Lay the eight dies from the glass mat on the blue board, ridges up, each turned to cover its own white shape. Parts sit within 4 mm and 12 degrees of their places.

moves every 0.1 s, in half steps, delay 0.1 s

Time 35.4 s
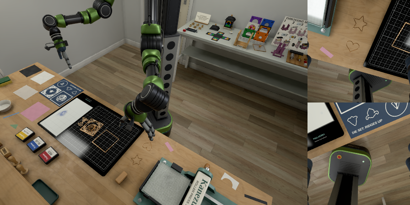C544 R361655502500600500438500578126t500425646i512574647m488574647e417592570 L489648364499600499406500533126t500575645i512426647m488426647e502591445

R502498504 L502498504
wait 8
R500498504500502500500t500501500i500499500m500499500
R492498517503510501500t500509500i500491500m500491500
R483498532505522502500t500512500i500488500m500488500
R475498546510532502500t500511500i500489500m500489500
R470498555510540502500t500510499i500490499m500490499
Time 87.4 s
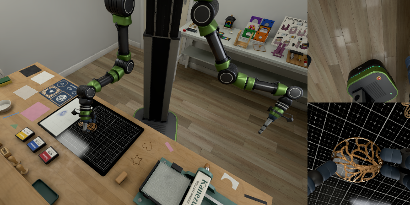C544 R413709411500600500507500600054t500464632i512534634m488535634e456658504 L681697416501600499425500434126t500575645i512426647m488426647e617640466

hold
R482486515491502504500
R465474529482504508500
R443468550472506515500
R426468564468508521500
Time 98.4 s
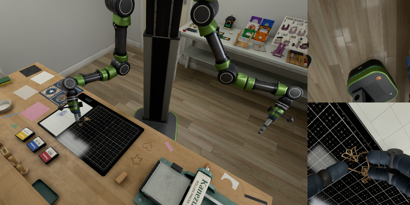C544 R391707425494600493460504591023t500478629i512518630m488518630e452658501 L681697415501600499425500434126t500575645i512426647m488426647e617640466

R444476604484500527500
R441484608493500523500t500507497
R442490610499500518500
R443496611505500511500
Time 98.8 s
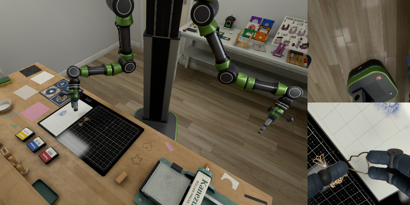C544 R380702444478596482458508591023t500478629i512518630m488518631e462658508 L681697416501600499425500434126t500575645i512426647m488426647e617640466

R443500613510502507500
R446506614511502504500
R449510615514502502500
R449516615515502495500
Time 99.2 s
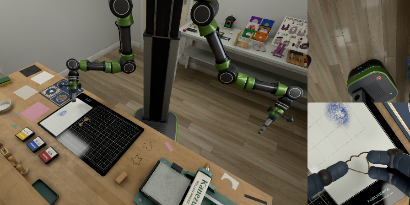C544 R372702461473595485459503591023t500478629i512519630m488519631e462658507 L681697415501600499425500434126t500575645i512426647m488426647e617640466

R451522614516502486500
R453530609517500475500
R455538606517500468500
R461544590513500466500
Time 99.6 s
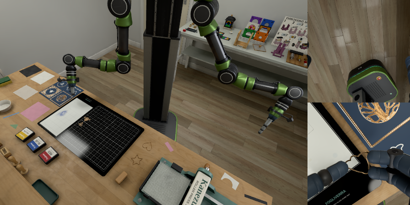C544 R362706483482598494459498591023t500478629i512519630m488519631e449658506 L681697415501600499425500434126t500575645i512426647m488426647e617640466

R471548572509500467500
R482544543506500475500
R492538521
R497530508
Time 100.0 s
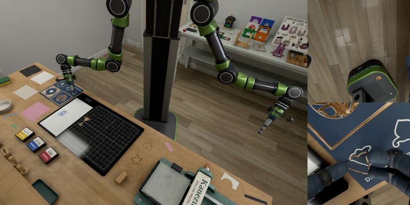C544 R358713494498600499458500591023t500478629i512519630m488519631e438656507 L681697416501600499425500434126t500575645i512426647m488426647e617640466

R501524502
hold
hold
hold
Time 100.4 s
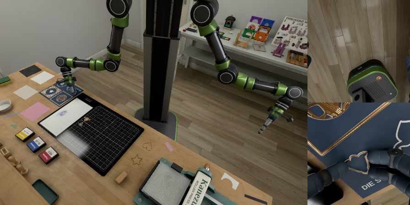C544 R358718495500600500459500591023t500478629i512519630m488519631e436656507 L681697416501600499425500434126t500575645i512426647m488426647e617640466

hold
Rt500503498i500498499m500498499
Rt500500501i500499500m500499500
Rt500498500i500502500m500502500
Rt500497500i500503500m500503500
Rt500497500
hold
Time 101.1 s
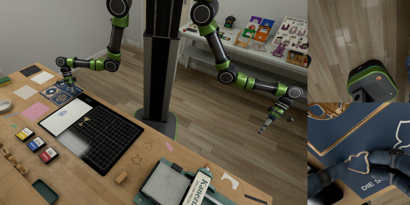C544 R358718495500600500459500591027t500477629i512520630m488520631e436656507 L681697416501600499425500434126t500575645i512426647m488426647e617640466

Rt500498500i500501500m500501500
hold
R499496503
R499484503
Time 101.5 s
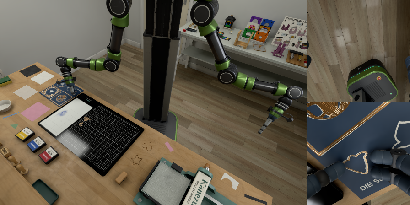C544 R358718495500600500459500591030t500475629i512522631m488522631e436656507 L681697416501600499425500434126t500575645i512426647m488426647e617640466

R500472496499500503500t500501501i500502500m500502500
R505462487498500505500
R511458471498500514500
R518456457494500527500
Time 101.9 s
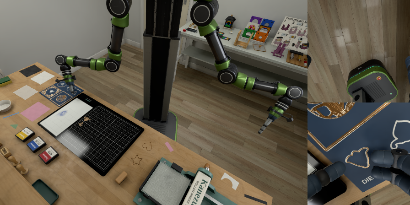C544 R359713493498600500459500591031t500476629i512523631m488523631e437656507 L681697416501600499425500434126t500575645i512426647m488426647e617640466

R527452438491500535500
R537450417486500537500
R544452399483498530500
R549460390483498521500
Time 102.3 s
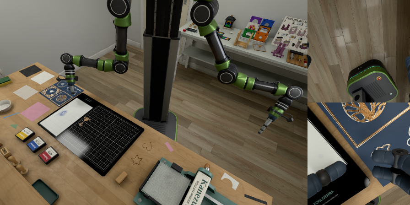C544 R364704479477597493459497591031t500476629i512524631m488524631e455658506 L681697415501600499425500434126t500575645i512426647m488426647e617640466

R549470386484498509500
R551478385486498502500
R551484385488498497500
R556490385489498494500
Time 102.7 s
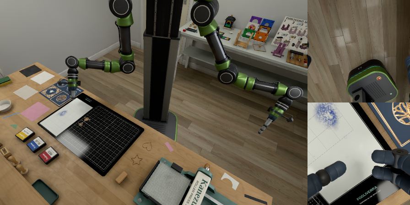C544 R372699461473595486458501591031t500476629i512524631m488524631e461658507 L681697415501600499425500434126t500575645i512426647m488426647e617640466

R558496384491498489500
R560502385497498484500
R559508388505498478500
R557512389514498472500
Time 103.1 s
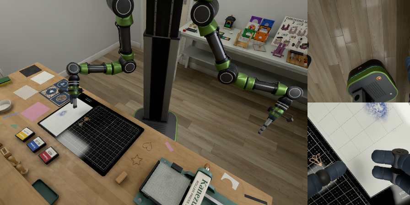C544 R384699438481597484458507590031t500476629i512524631m488524631e459658507 L681697416501600499425500434126t500575645i512426647m488426647e617640466

R555520398521498469500
R548526411526500471500
R535526436522500477500
R519516465
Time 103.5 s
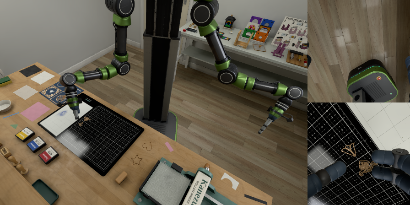C544 R393703422498600498458501591031t500476629i512524631m488524631e449657498 L681697415501600499425500434126t500575645i512426647m488426647e617640466

hold
hold
R499498503500500500500
hold
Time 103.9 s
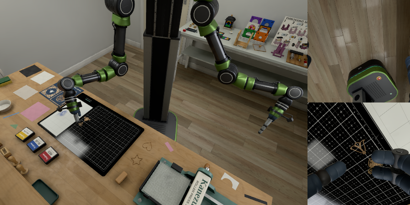C544 R394704420500600500458500591031t500476629i512524631m488524631e448657496 L681697416501600499425500434126t500575645i512426647m488426647e617640466

hold
R498524501500498500500
R497546503t500503499i500498499m500498499
R497558503t500502500i500497500m500497500
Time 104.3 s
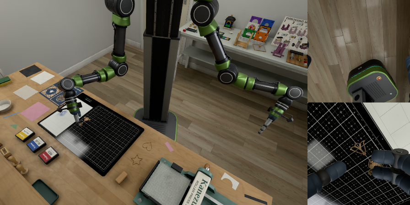C544 R394706420500600500458500591031t500476629i512524631m488524631e448657496 L681697415501600499425500434126t500575645i512426647m488426647e617640466

R499556503500498500500t500504498i500497499m500497499
R498550501t500501500i500499500m500499500
R498544501
R498528501t500499501
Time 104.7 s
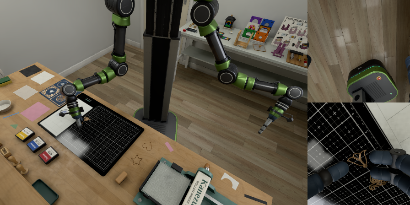C544 R394716420500600501457499590025t500479628i512521630m488521630e448657496 L681697416501600499425500434126t500575645i512426647m488426647e617640466

R499514503
hold
Rt500498502
hold
Rt500497503
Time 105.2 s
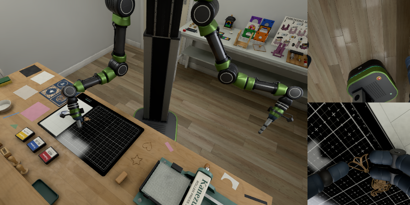C544 R394717420500600500457500590025t500479628i512521630m488521630e447657496 L682697416501600499425500434126t500575645i512426647m488426647e617640466

Rt500503502i500496501m500495501
hold
Rt500503501i500495500m500495500
Rt500504501i500495500m500495500
Rt500504501i500495500m500495500
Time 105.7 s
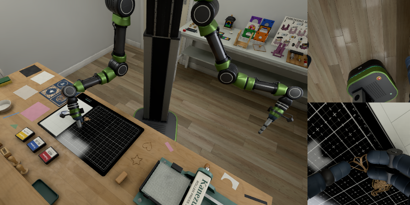C544 R394717420500600499457500590019t500482629i512518631m488517631e447657496 L682697416501600499425500434126t500575645i512426647m488426647e617640466

Rt500500501i500499499m500499499
Rt500502499i500498498m500497498
Rt500505497i500496497m500496497
R498502505t500506497
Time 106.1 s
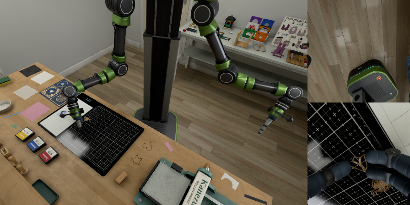C544 R394717420500600499457500590018t500482628i512516631m488516631e447657496 L682697416501600499425500434126t500575645i512426647m488426647e617640466

R498490505
R500474504
R499458503
R501460502
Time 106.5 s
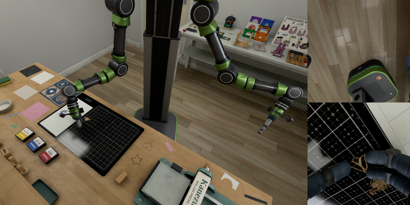C544 R393716420500600500457500590018t500482628i512516631m488516631e448657496 L681697415501600499425500434126t500575645i512426647m488426647e617640466

R499474503
hold
hold
hold
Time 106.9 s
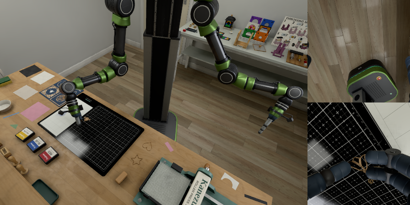C544 R394711420500600500457500590018t500482628i512516631m488516631e448657496 L681697416501600499425500434126t500575645i512426647m488426647e617640466

R488488517492500506500
R474478534483500512500
R455470555476500520500
R439470574475500527500
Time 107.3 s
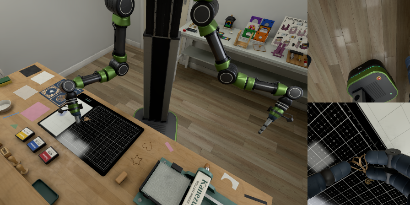C544 R391708423496600495457503590018t500482628i512516631m488516631e451658500 L681697415501600499425500434126t500575645i512426647m488426647e617640466

R429472587478500530500
R423478596483500530500
R420482600491500524500
R420488600498500516500
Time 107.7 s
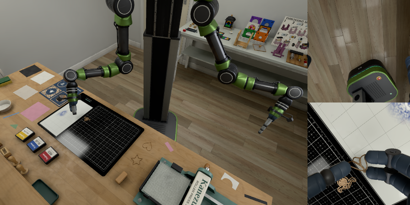C544 R380704436481597483456507589018t500482628i512516631m488516631e456658505 L681697416501600499425500434126t500575645i512426647m488426647e617640466

R421490602507502510500
R421494603510502508500
R422496605511502506500
R426498608511502506500
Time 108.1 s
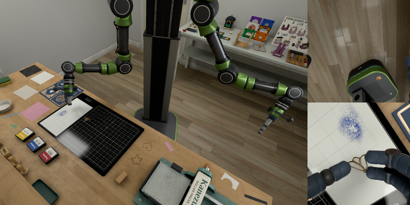C544 R366702453473595483456503590018t500482628i512516631m488516631e455658505 L681697415501600499425500434126t500575645i512426647m488426647e617640466

R428500607511502506500
R430502608511502506500
R430506608511500504500
R431508610511500504500
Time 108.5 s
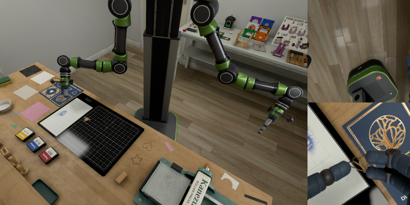C544 R352702474469595490456495590018t500482628i512516631m488516631e445657505 L681697416501600499425500434126t500575645i512426647m488426647e617640466

R432510612511500504500
R435514613512502501500
R436518612510502493500
R436522610510502482500
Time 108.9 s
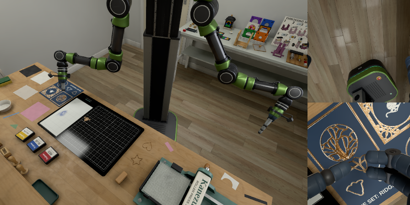C544 R340704493468595496457489589018t500482628i512516631m488516631e435655508 L681697416501600499425500434126t500575645i512426647m488426647e617640466

R438526605508500470500
R441532599507500462500
R450538584503500459500
R459540569500500461500
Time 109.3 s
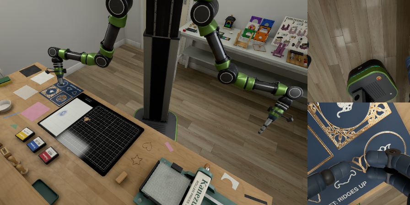C544 R330709511485599500455493589018t500482628i512516631m488516631e412646514 L681697416501600499425500434126t500575645i512426647m488426647e617640466

R476538544499500474500
R492532521501500487500
R502528505
R503522501
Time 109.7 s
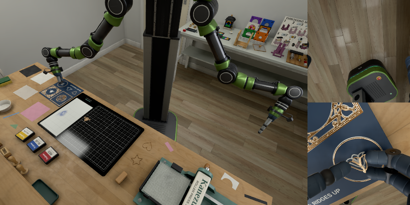C544 R326716518500600500455500589018t500482628i512516631m488516631e400637518 L681697416501600499425500434126t500575645i512426647m488426647e617640466

hold
R501508502
hold
hold
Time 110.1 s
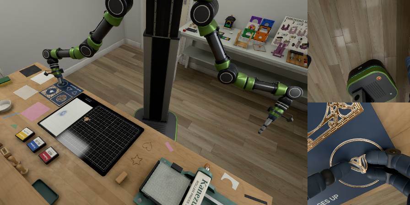C544 R326718518500600500455500589018t500482628i512516631m488516631e399636518 L681697416501600499425500434126t500575645i512426647m488426647e617640466

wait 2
Rt500503499i500498499m500498499
Rt500500501i500499500m500499500
Rt500498500i500502500m500502500
Rt500497500i500503500m500503500
hold
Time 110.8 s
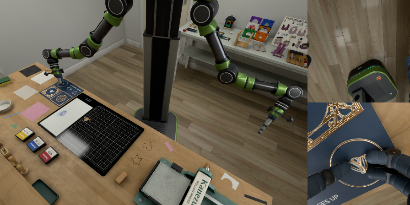C544 R327718518500600500455500589018t500482628i512517631m488517631e399636518 L681697416501600499425500434126t500575645i512426647m488426647e617640466

hold
Rt500497501m500502500
Ri500501500
R500494500t500497501m500501500
R500484500
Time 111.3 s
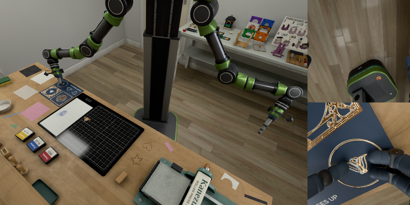C544 R327718518500600500455500589023t500479628i512519631m488519631e399636518 L681697416501600499425500434126t500575645i512426647m488426647e617640466

R504472494i500501500m500501500
R510464484500504504500t500501500
R519462474499506513500
R527466468501508526500t500501501
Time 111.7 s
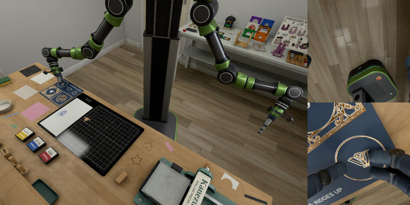C544 R328713516497600500456499590025t500478629i512520631m488520631e405641516 L681697416501600499425500434126t500575645i512426647m488426647e617640466

R538466457499510536500
R548462441496514539500
R561460422490520537500
R569460410487524530500
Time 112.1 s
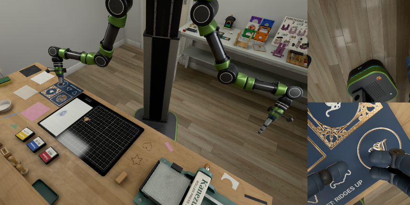C544 R333707508479598500463492593025t500478630i512520631m488520631e421650512 L681697416501600499425500434126t500575645i512426647m488426647e617640466

R576466400482526519500
R577472397482528508500
R576478396479530498500
R576482396478532495500
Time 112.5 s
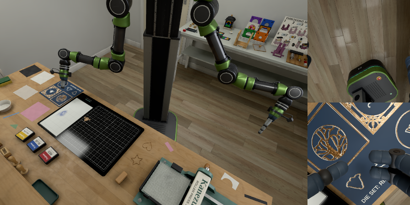C544 R346701491468595496479497598025t500478630i512520631m488520631e444657507 L681697415501600499425500434126t500575645i512426647m488426647e617640466

R577486397477532493500
R579490398476532491500
R582492399478532490500
R583496401480534489500
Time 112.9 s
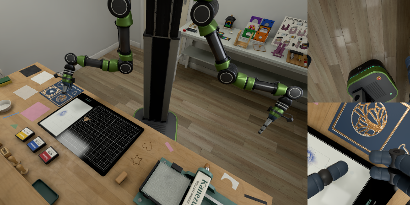C544 R362699470471595489501512599025t500478630i512520631m488520631e462658507 L681697415501600499425500434126t500575645i512426647m488426647e617640466

R585500402480532489500
R586502404479532488500
R587504406484530483500
R588506408490528478500
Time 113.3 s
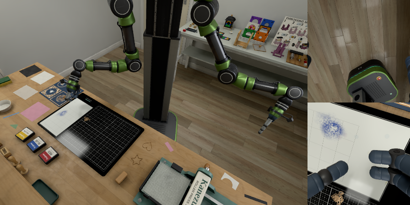C544 R375699455475596485519520596025t500478630i512520631m488520631e471657511 L681697415501600499425500434126t500575645i512426647m488426647e617640466

R586510409499526474500
R584514414508524470500
R577518422517520468500
R570524431522518470500
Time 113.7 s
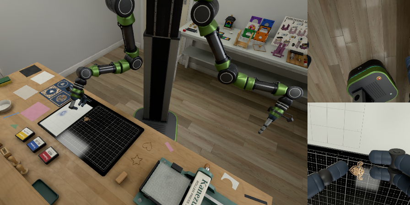C544 R390701439488599489537515592025t500478630i512520631m488520631e471657516 L681697416501600499425500434126t500575645i512426647m488426647e617640466

R551522448520512476500
R529512472
R511504491
hold
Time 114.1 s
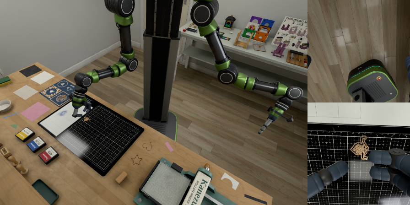C544 R399704431499600500544500590025t500478630i512520631m488520631e463658512 L681697415501600499425500434126t500575645i512426647m488426647e617640466

hold
hold
R499524503t500498500i500502500m500502500
R497546503
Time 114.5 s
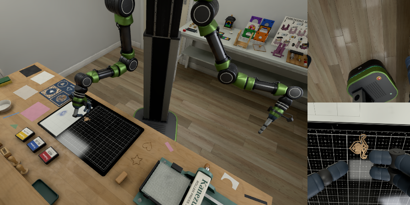C544 R399704431500600500544500590025t500478630i512520631m488520631e463658512 L681697416501600499425500434126t500575645i512426647m488426647e617640466

R497558503500502500500
R497556503
R499550503
R499544503
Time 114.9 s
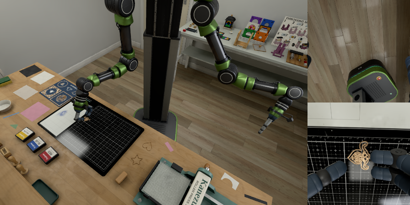C544 R399715431500600500545500590029t500476630i512522631m488522631e463658512 L681697416501600499425500434126t500575645i512426647m488426647e617640466

R499530503
hold
hold
hold
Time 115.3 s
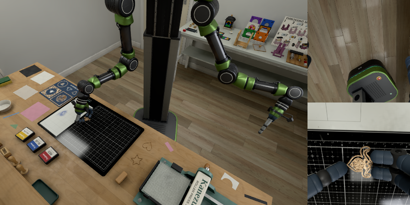C544 R399717431499600499545501590028t500477628i512522630m488522630e463658512 L682697416501600499425500434126t500575645i512426647m488426647e617640466

Rt500503501i500496500m500496500
Ri500495500m500495500
Rt500504501
Ri500495500m500495500
Rt500503501i500495500m500495500
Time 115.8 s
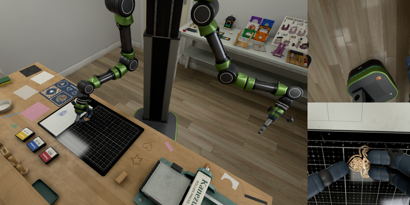C544 R399717430499600499545501590022t500480628i512518630m488518630e463658512 L681697415501600499425500434126t500575645i512426647m488426647e617640466

Rt500500501i500499500m500499500
Rt500503499i500498499m500498499
Rt500505497i500497497m500497497
R501508506t500506498
